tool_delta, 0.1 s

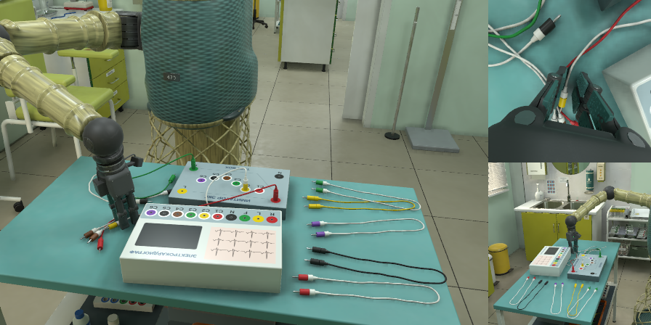R -285 643 883, 9 99 7, 62 0 -79, 21. Camera 664, 1 48 88, 100 -2 0

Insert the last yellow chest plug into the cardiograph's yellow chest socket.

R499500501500500500500
